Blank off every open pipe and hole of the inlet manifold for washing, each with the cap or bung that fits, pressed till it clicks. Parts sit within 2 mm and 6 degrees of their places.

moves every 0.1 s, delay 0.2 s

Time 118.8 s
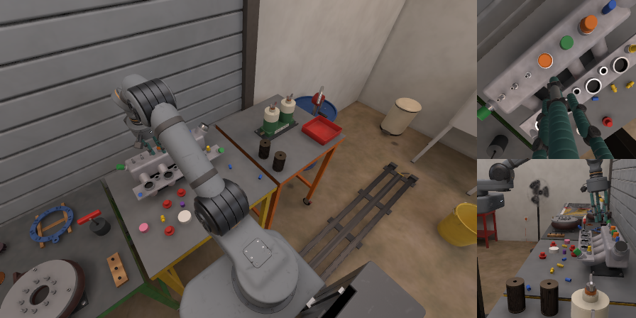C550 R414671401498599517574490567037e451571350

R509522449493495498500
R507524451494495498500
R505527452494494498500
R503529453493494498500
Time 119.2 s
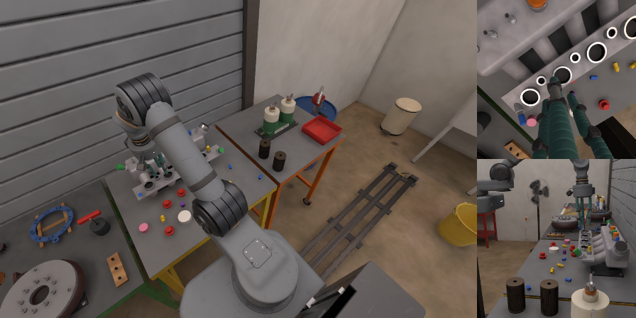C550 R418680379500600508568494573037e450566343

R500533457493494498500
R496537461493494499500
R494538470494495499500
R494534482495496499500
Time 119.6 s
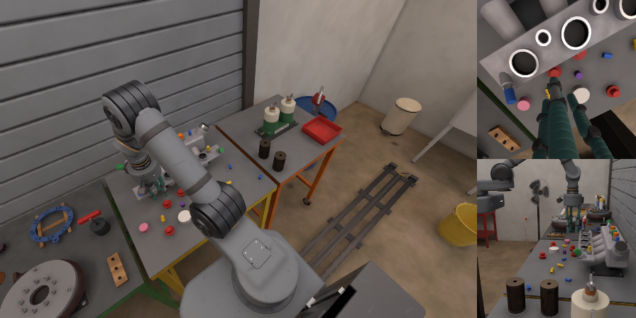C550 R418695360502600499561500579037e442571341

R495528492497497500500
R498520498
R500512499
hold
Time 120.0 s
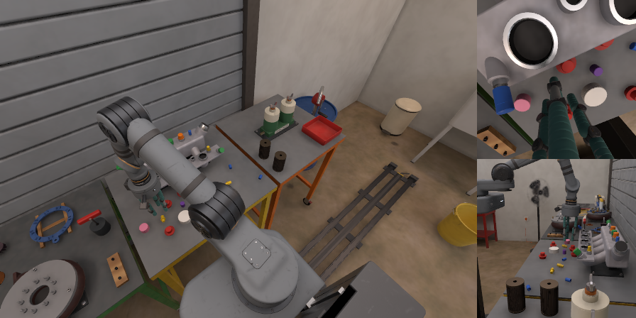C550 R416707354503600494558503582037e436581343

hold
hold
R499506500500500500492
R499512499
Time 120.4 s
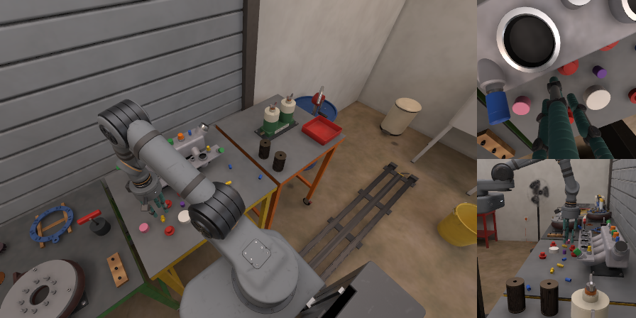C550 R416708354503600495558503582037e435582343

R498513498
R499511498
R499511499500500501500
R500511500
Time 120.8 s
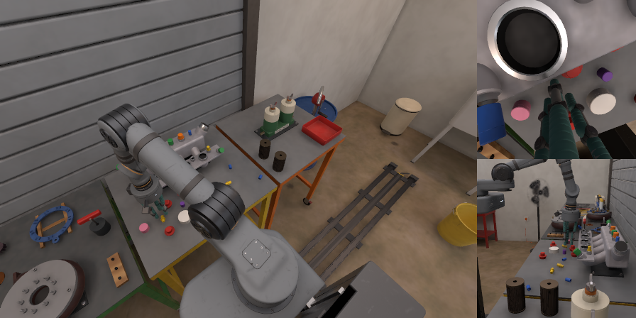C550 R416714354503600495558503582029e433586344

R500509500
R500506500
hold
hold
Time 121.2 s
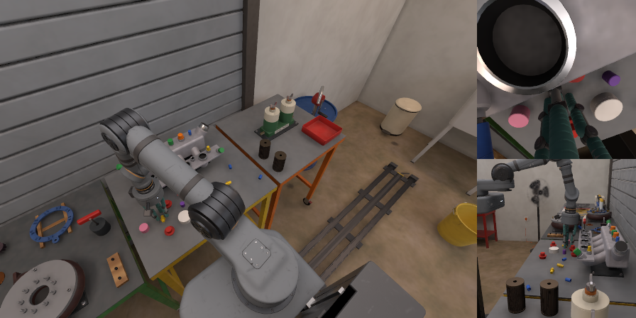C550 R415718354502600495558503582029e432589345

hold
R500500500500500500470
hold
hold
hold
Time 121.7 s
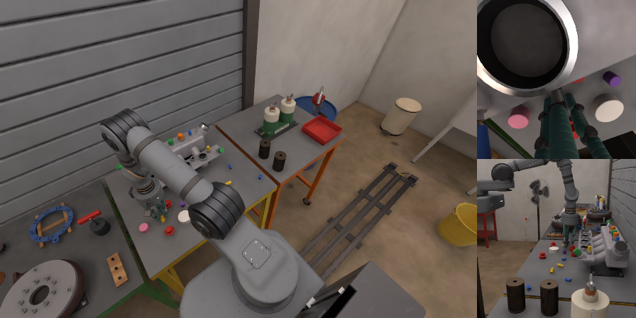C550 R415718354502600495558503582025e432589345

hold
hold
hold
hold
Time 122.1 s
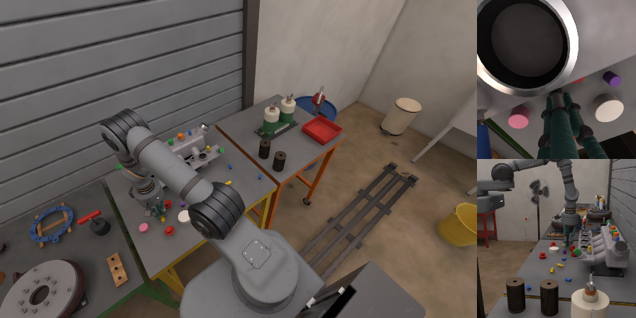C550 R415718354502600495558503582016e432589345

R501497500
R501490500
R502482500501500501500
R505474501504500504500
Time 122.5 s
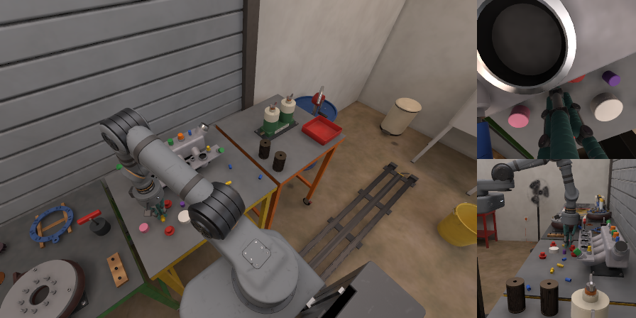C550 R416716354502600495558503582016e433588344

R507476502506499505500
R507485503506499503500
R505493503505499502500
R502495503504500503500
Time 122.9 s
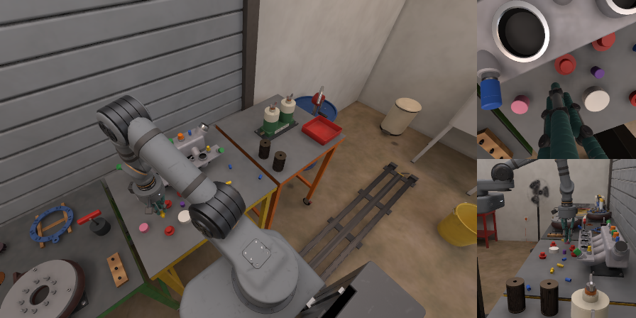C550 R418706355496600502557500582016e437577342

R501494504503500503500e500493494
R503494503504499503500e500494490
R506494500505499503500
R507494501505499503500
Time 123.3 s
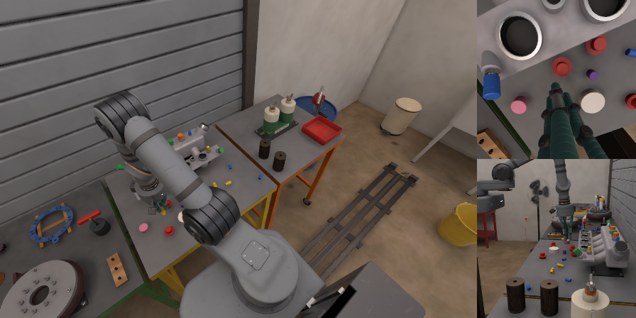C550 R419704356491599508556498583016e438574339

R506493503504500502500
R506493506505500503500e508495494
R513488513510499507500e518491496
R521482520517498512500e529491500
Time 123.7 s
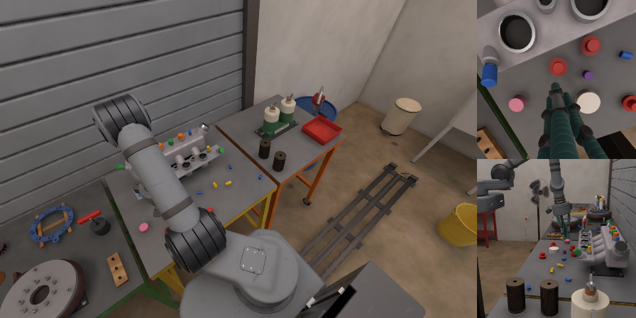C550 R422701357486598515555495583016e441572334

R525478523520498514500
R524477527521498514500
R521479532521498514500
R519481534521498514500
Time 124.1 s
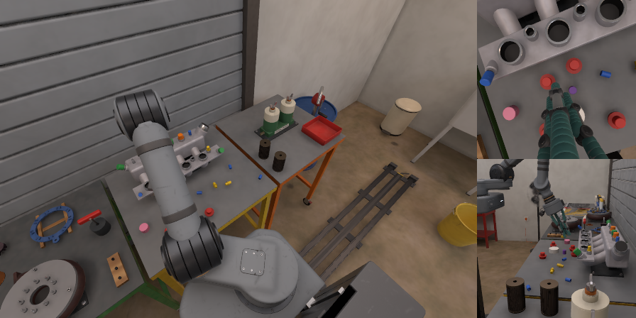C550 R432692367468585541555481582016e456571337

R518481536522498514500
R518481537522498514500
R516482538522498514500
R514483540522499514500
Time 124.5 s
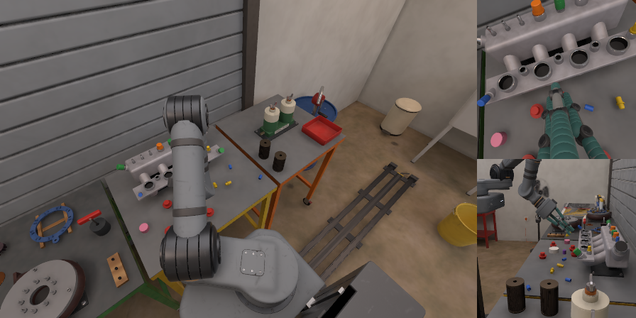C550 R441684381452560563557467575016e476582348

R512485540522499514500
R510487540522499514500
R508491540522500513500
R506496539522501513500
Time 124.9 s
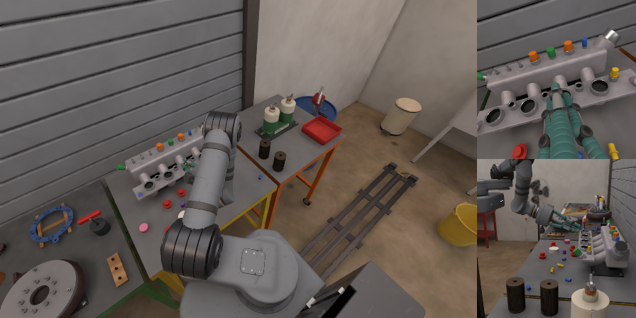C550 R446677398441526577563456563016e492601354

R503504531518501511500
R500511522513501508500
R499514512507501504500
R500514505
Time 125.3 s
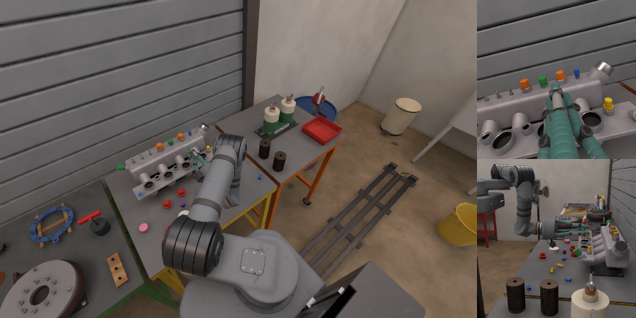C550 R448678411440495580571450550016e493623356

R500509501500500500500e492510470
Re493505469
R500499498500501500500
hold
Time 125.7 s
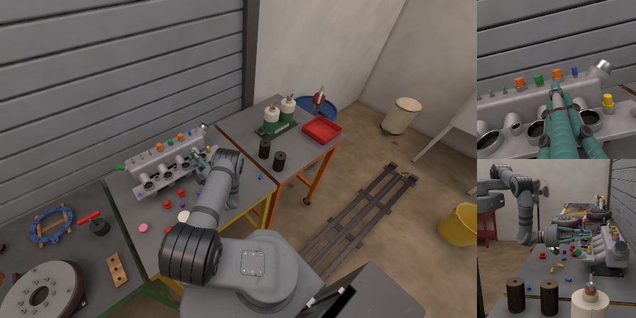C550 R448681413439491579571450549016e491629349

hold
hold
hold
hold
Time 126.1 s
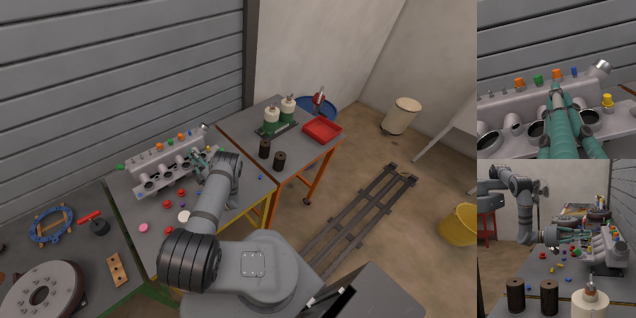C550 R448682413440492580572450549016e491629348

R500500500
hold
hold
hold
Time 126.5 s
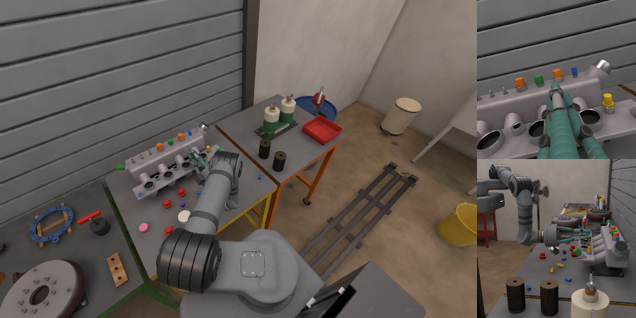C550 R448682412440492580572450549016e491629348

R500503500499500502500
R501505500
R501505500499500501500
R500505500
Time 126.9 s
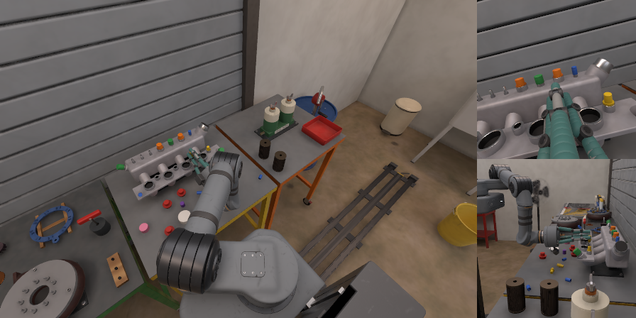C550 R448683412440492580573452549016e491630348

R499506499
R500506500
R500506500
R500508500
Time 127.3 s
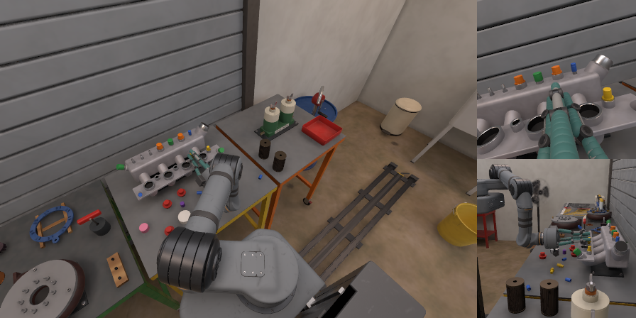C550 R448685412440491580573452549016e491632349

R500510500
R500511500
R500512500
R500514500
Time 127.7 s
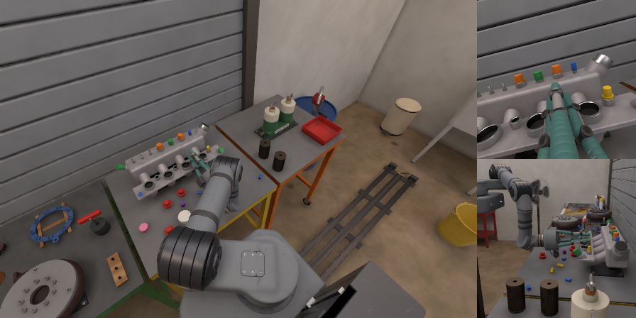C550 R448686413440489579573451548016e491635349

R500516501
R499518501
R499519501
R499518501
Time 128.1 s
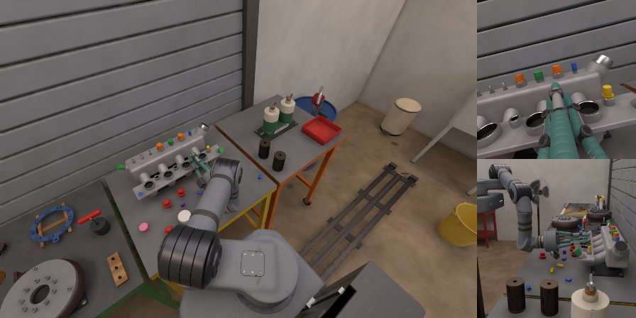C550 R447687413440488579573451548016e490638350

R499502503499500500500
hold
hold
hold
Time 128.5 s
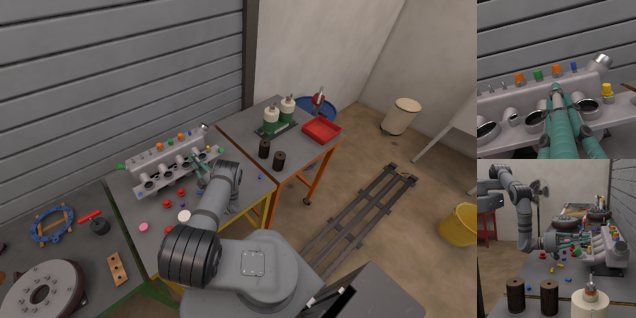C550 R448687412440487579573451548016e491638348

hold
hold
R498501502
R498500502
hold
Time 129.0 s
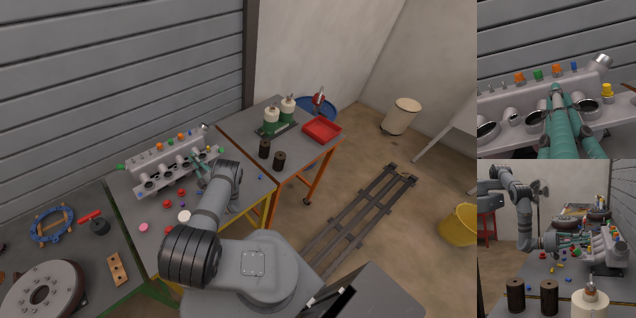C550 R448687412440487579573451548016e491638349

hold
R500500500
hold
hold
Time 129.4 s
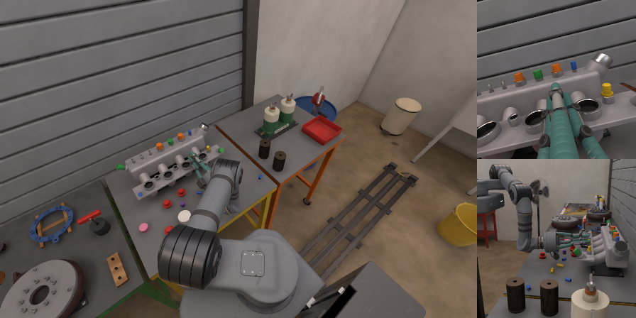C550 R448687412440488579573451548016e491637348

hold
R499500500500500500510
R499501500500500500506
R500501500
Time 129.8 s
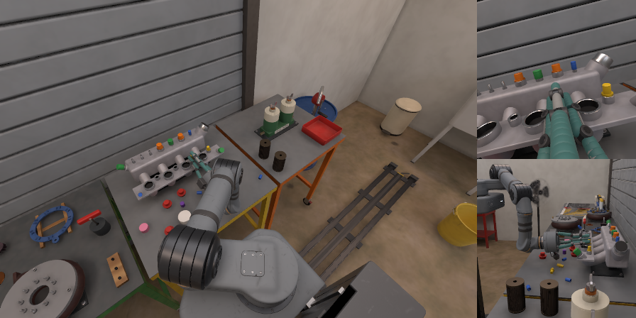C550 R448687412440488579573451548017e491637348

hold
R501497501
R500491501
R501484498498500499500
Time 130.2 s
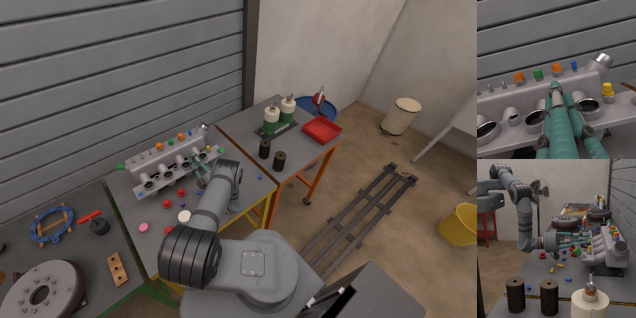C550 R448687412440488579573451548022e491637348

R503478492494500496500
R506479485488501493500
R509488475482501490500
R511498466479502487500
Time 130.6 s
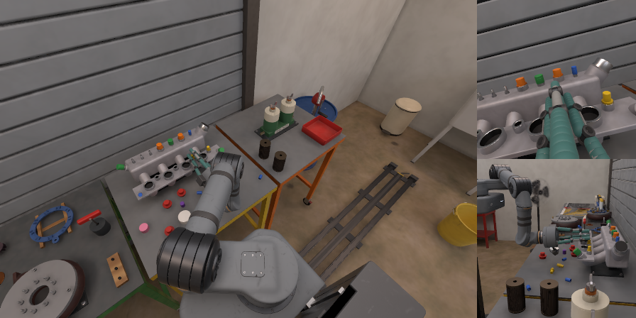C550 R449680410440496580571452551022e493620348

R513505462477502486500
R513510460476502487500
R513512459476502487500
R514514459476502486500e490451475
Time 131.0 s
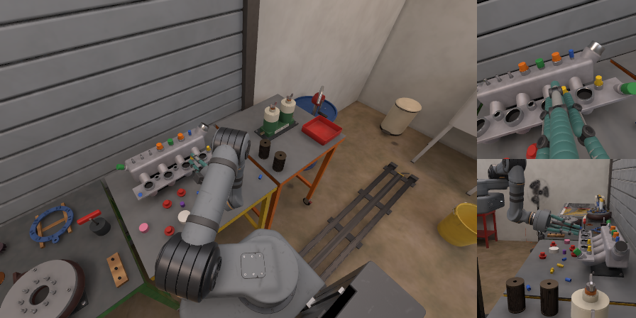C550 R454679395446533578565458563022e496594342

R515516459477503485500e483455469
R515516459477504485500e477463468
R515517460476504485500e476469471
R515520462476504484500e474476475
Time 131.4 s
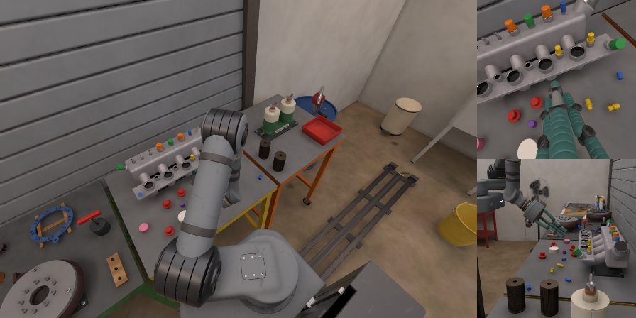C550 R460685377460567562561469573022e489575330

R514522464477505484500e473485486
R512523469478505485500e475494498
R509524479482504487500
R505524489488503491500
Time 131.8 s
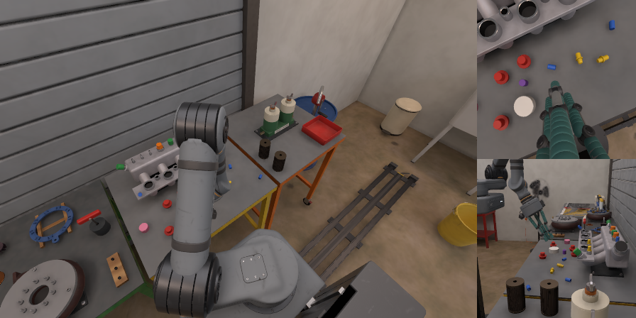C550 R466692361480591537561482577022e479567324

R501520495494502495500
R500513500
R500506501499500499500
hold
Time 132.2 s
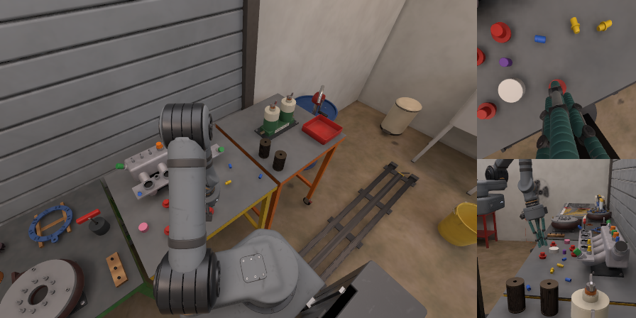C550 R468701356491597523563487577022e475573327

hold
hold
hold
hold
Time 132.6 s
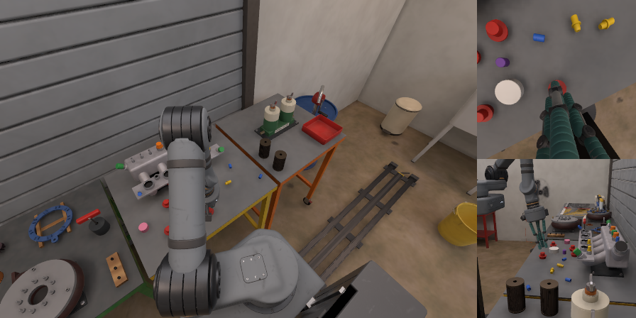C550 R468702356492597522562488577022e474573327

R500500501
hold
hold
R500500500500500500518
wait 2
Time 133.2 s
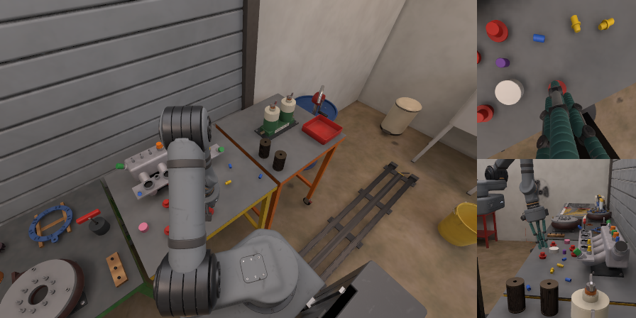C550 R468702357492597522562488577023e474573328

hold
hold
hold
R500501500
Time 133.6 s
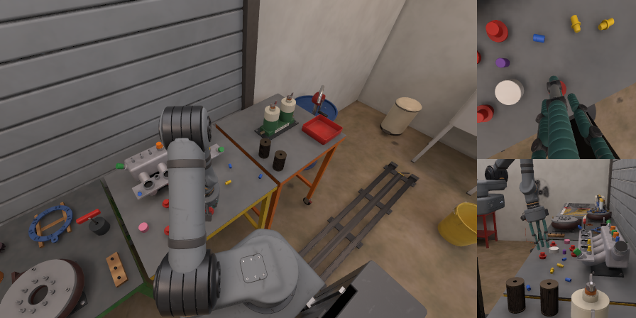C550 R468702357492597522562488577040e474573328

R500505501500500501500
R500510502
R500512503
R500511502
R499510501
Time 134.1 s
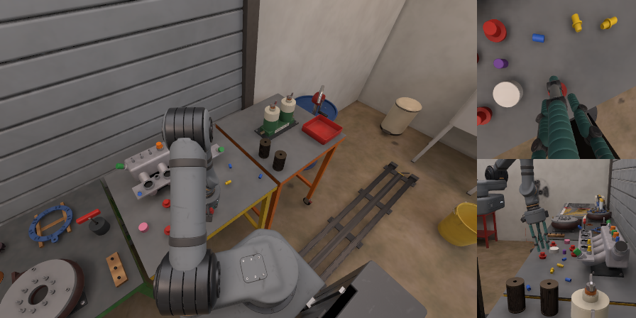C550 R468706358491597522562488577040e475576330

R499510503501500500500
R499509503
R499506501
hold
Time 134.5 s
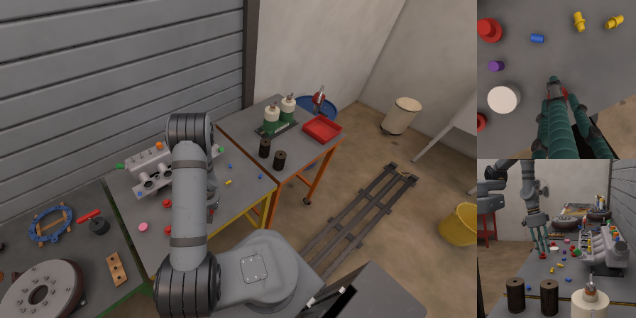C550 R467710358491597523562488577040e474581331

hold
R501500500500500500460
hold
R500500500
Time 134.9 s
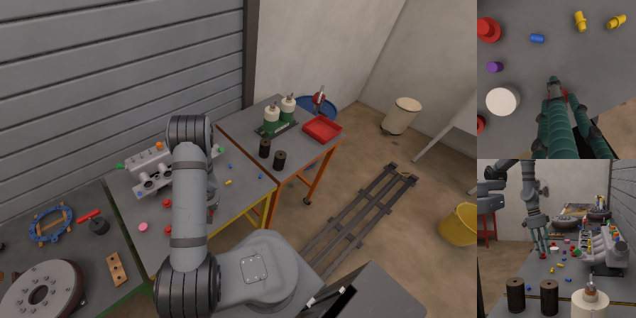C550 R467711359491597523562488577039e474581332

hold
hold
hold
hold
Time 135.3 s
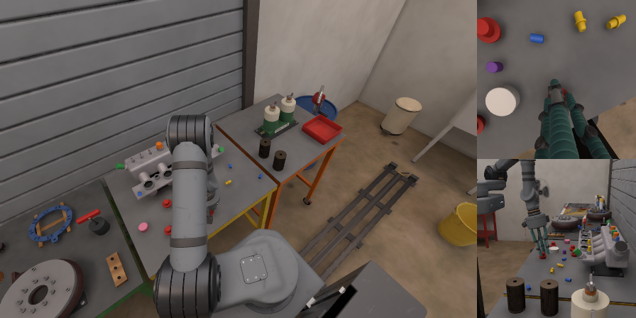C550 R467711359491597523562488577028e474581332

hold
hold
R500495500
R500487500
